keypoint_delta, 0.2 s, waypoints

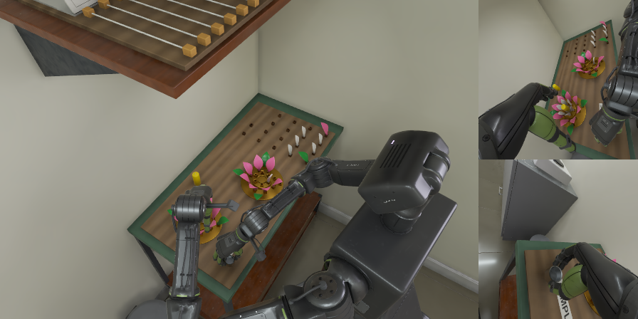R -83 1140 465, 0 100 1, -96 0 -28, 29, tips 15 24 124, 24 68 125, 6 68 125, -10 40 61, -21 40 55. L -133 882 512, 0 100 0, 2 0 -100, 96, tips 15 12 123, 21 -106 124, 4 -106 125, -13 -107 122, -28 -104 102. Base. Camera 1192, -3 78 63, 100 4 0

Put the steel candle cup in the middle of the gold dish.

R507473520487501496514500503t501513497i499492498m500494498r500500497l501500499 L501500500501499500498499500t500500500 B500500500
